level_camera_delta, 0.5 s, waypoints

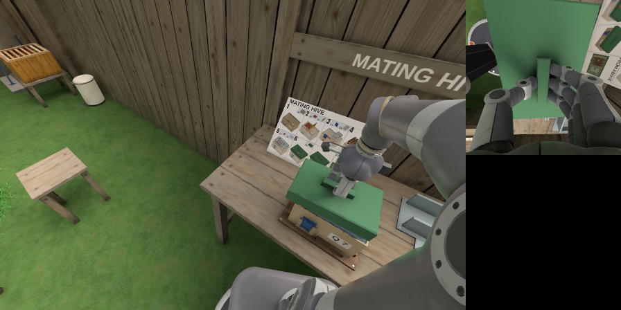R 344 518 351, 3 100 7, 56 -7 83, 18, tips 0 -22 175, 30 19 178, 0 19 178, -30 19 178. Base. Head 9 47. Camera 1567, 0 73 68, 100 0 0

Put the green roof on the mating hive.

R521515481499508499485t500526489i500486495m500485495r500486495 E500499
